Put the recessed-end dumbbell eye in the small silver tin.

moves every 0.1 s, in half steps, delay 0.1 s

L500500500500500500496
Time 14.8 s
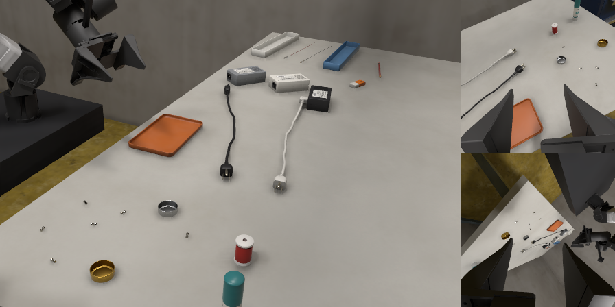C529 R406580344531561573451444567075 L454571457569555453434519427075

L503504492506508501500
L508510483514520500496
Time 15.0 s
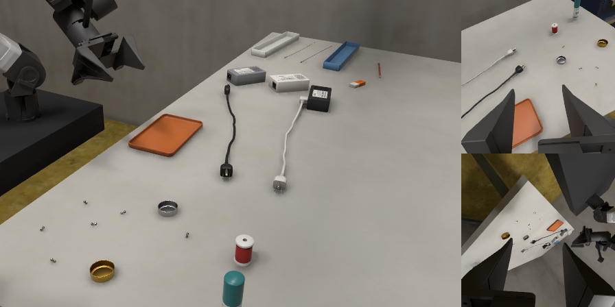C529 R406580344531561573451444567075 L454571457567556452433519429071

L516516468531540498500
L527528451545560498496
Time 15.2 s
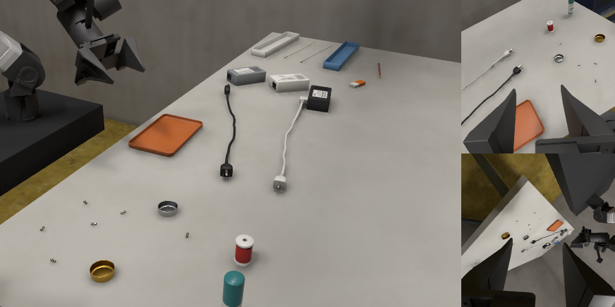C529 R406580344531561573451444567075 L456573454562560450425526439067

L540538439557576495500
L549546434564584490495
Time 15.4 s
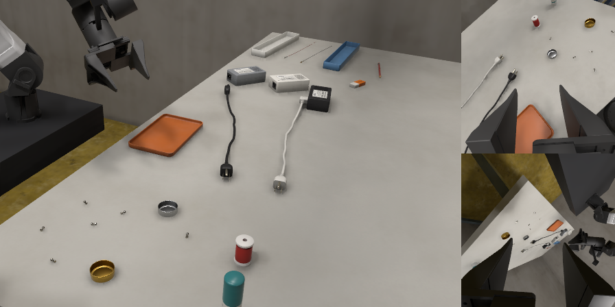C529 R406580344531561573451444567075 L459577448550570448413536465063

L554552426566588486500
L553556418567590484496
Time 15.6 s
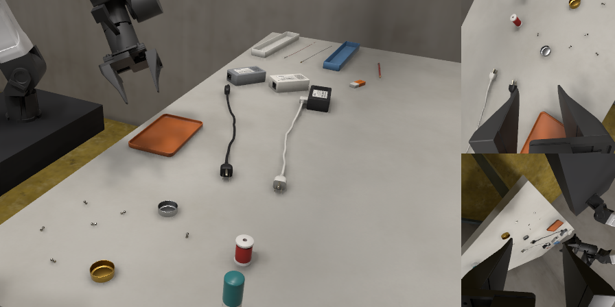C529 R406580344531561573451444567075 L465581441539579453410545501058

L552558414567590481500
L552560412569590479496
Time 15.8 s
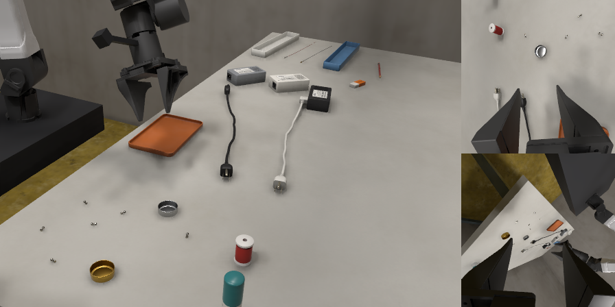C529 R406580344531561573451444567075 L472587432532586461420547537054

L551562406570590477500
L551560402568588475496
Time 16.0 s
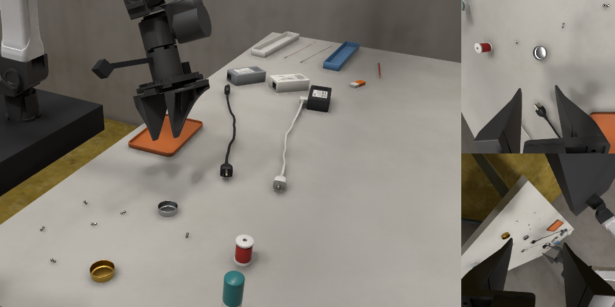C529 R406580344531561573451444567075 L478593423531591474440540569050

L547562405568582475500
L541566415564576476500
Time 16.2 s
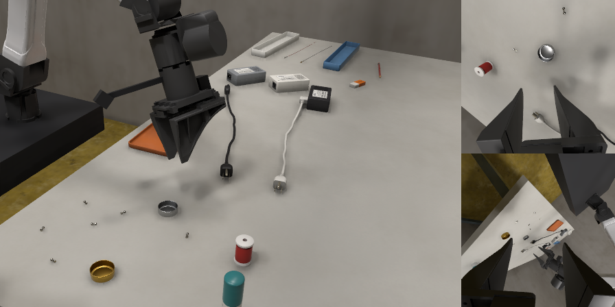C529 R406580344531561573451444567075 L484598412535593486466527590046

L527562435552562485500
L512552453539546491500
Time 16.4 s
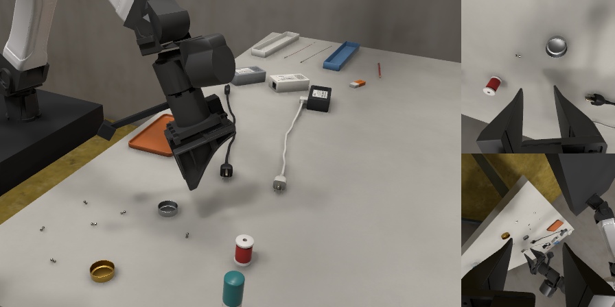C529 R406580344531561573451444567075 L489604405541591494487512599046

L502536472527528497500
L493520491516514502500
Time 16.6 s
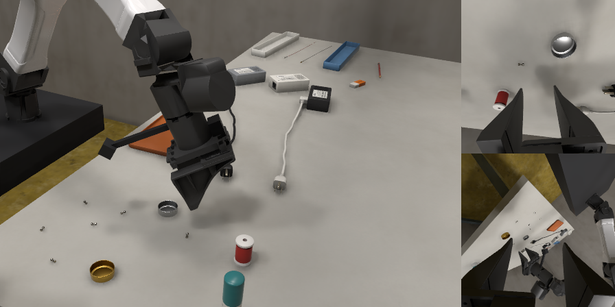C529 R406580344531561573451444567075 L490608401543590498497504600046

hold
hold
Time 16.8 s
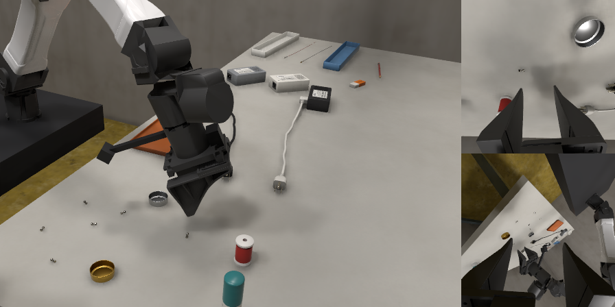C529 R406580344531561573451444567075 L490608400543590499499502600046

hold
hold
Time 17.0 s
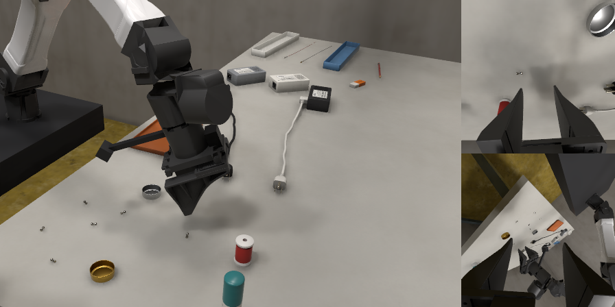C529 R406580344531561573451444567075 L490608401543590499499502600046

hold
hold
